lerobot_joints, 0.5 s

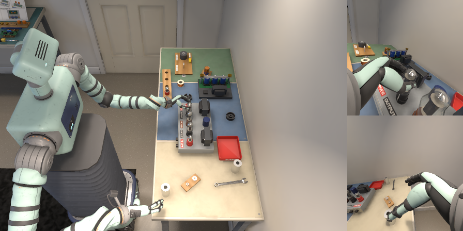R joints -12 61 12 127 83 -47 74, 407 -310 268, 28 77 -57, 94 -34 0, 81, tips 13 -10 103, 18 89 104, 3 90 105. L joints 16 9 -8 94 -16 -60 132, 582 254 136, 82 -28 -49, -33 -94 -2, 24, tips 18 -21 104, 18 -57 105, 4 -57 105. Torso joints 327. Base. Camera 498 -658 1262, 0 60 -80, 100 0 0
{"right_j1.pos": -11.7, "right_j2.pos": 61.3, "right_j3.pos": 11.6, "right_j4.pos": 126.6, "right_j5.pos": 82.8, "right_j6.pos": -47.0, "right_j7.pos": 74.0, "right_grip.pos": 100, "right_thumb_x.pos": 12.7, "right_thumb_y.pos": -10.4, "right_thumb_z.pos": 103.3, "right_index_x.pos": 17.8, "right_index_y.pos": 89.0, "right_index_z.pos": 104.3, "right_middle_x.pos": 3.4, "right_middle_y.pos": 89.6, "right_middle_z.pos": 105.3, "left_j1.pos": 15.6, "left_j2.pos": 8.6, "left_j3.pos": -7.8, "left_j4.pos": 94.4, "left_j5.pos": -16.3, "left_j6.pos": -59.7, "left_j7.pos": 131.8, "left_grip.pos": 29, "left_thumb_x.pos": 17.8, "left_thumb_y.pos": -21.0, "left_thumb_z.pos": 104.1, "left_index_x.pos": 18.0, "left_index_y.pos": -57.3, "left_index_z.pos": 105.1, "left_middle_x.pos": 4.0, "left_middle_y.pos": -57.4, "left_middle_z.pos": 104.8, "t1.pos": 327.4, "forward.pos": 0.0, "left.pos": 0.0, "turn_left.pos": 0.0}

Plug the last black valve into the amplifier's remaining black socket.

{"right_j1.pos": -11.8, "right_j2.pos": 61.3, "right_j3.pos": 11.8, "right_j4.pos": 126.7, "right_j5.pos": 82.8, "right_j6.pos": -47.0, "right_j7.pos": 74.0, "right_grip.pos": 100, "right_thumb_x.pos": 12.6, "right_thumb_y.pos": -10.3, "right_thumb_z.pos": 103.3, "right_index_x.pos": 17.8, "right_index_y.pos": 89.0, "right_index_z.pos": 104.3, "right_middle_x.pos": 3.4, "right_middle_y.pos": 89.6, "right_middle_z.pos": 105.3, "left_j1.pos": 16.3, "left_j2.pos": 10.9, "left_j3.pos": -9.7, "left_j4.pos": 95.7, "left_j5.pos": -13.4, "left_j6.pos": -63.3, "left_j7.pos": 134.0, "left_grip.pos": 11, "left_thumb_x.pos": 18.2, "left_thumb_y.pos": -51.7, "left_thumb_z.pos": 91.2, "left_index_x.pos": 16.9, "left_index_y.pos": -37.0, "left_index_z.pos": 98.0, "left_middle_x.pos": 4.2, "left_middle_y.pos": -46.2, "left_middle_z.pos": 101.0, "t1.pos": 327.2, "forward.pos": 0.0, "left.pos": 0.1, "turn_left.pos": 0.0}
